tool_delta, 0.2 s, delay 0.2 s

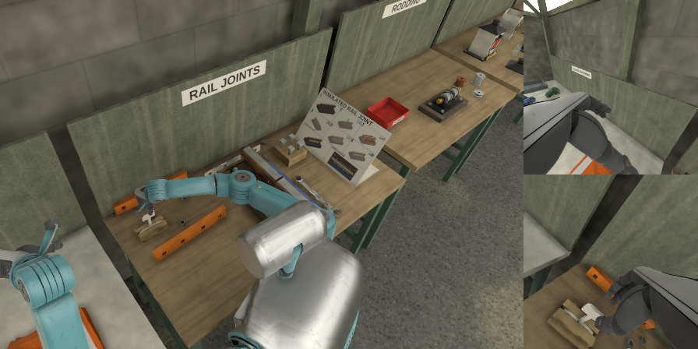R -342 1183 875, 0 100 0, -65 0 76, 34, tips 15 22 125, 21 71 125, 4 71 126. L -431 725 416, -12 71 70, 98 0 17, 96, tips 15 12 123, 21 -106 124, 4 -106 125. Base. Camera 1329, 6 74 67, 100 -8 0

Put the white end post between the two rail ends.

R501501531500500500501t500500500i500500500m500500500 L500500500 B500500500
